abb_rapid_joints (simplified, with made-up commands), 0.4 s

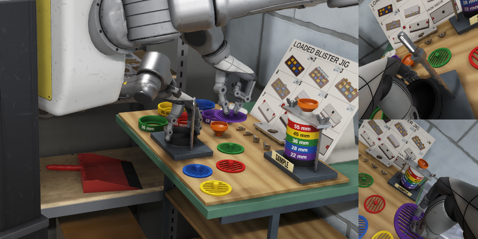R joints 91 59 -92 144 -124 95 -51, 415 -190 222, 0 1 -100, 92 -38 0, 2, tips 16 37 134, 17 61 135, 7 48 68, -11 46 60. L joints 24 23 -57 120 -1 -94 65, 517 55 57, 0 0 -100, -100 4 0, 90, tips 10 2 134, 25 -102 136, 7 -105 135, -11 -101 131. Torso joints 820. Base. Camera -668 -1013 685, 69 63 -34, 69 -72 6
T_ROB_R: MoveAbsJ [91.0,59.2,-91.7,144.2,-123.7,94.7,-50.9], v10, fine, tool0;
T_ROB_R: g_MoveTo 1.6;
T_ROB_R: Set_thumb [16.3,36.8,133.8];
T_ROB_R: Set_index [17.3,60.9,135.1];
T_ROB_R: Set_middle [7.2,48.4,67.9];
T_ROB_R: Set_ring [-10.7,46.4,60.0];
T_ROB_L: MoveAbsJ [24.3,23.3,-57.1,119.5,-0.5,-94.0,64.6], v10, fine, tool0;
T_ROB_L: g_MoveTo 89.7;
T_ROB_L: Set_thumb [10.0,2.3,133.6];
T_ROB_L: Set_index [25.1,-102.4,135.7];
T_ROB_L: Set_middle [6.6,-104.7,135.3];
T_ROB_L: Set_ring [-11.1,-100.7,131.0];
Set_torso [820.4];
Set_base [0.0,0.0,0.0];

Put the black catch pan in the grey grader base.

T_ROB_R: MoveAbsJ [91.0,59.2,-91.7,144.2,-123.8,94.7,-50.9], v10, fine, tool0;
T_ROB_R: g_MoveTo 0.3;
T_ROB_R: Set_thumb [17.6,52.5,128.5];
T_ROB_R: Set_index [19.6,45.8,129.2];
T_ROB_R: Set_middle [7.1,47.9,68.3];
T_ROB_R: Set_ring [-10.7,46.2,60.2];
T_ROB_L: MoveAbsJ [26.8,23.5,-56.1,121.6,2.3,-96.8,63.8], v80, fine, tool0;
T_ROB_L: g_MoveTo 95.9;
T_ROB_L: Set_thumb [8.9,6.8,133.8];
T_ROB_L: Set_index [25.2,-107.3,135.6];
T_ROB_L: Set_middle [6.6,-109.7,135.4];
T_ROB_L: Set_ring [-11.1,-106.8,131.1];
Set_base [-0.1,-0.1,0.0];
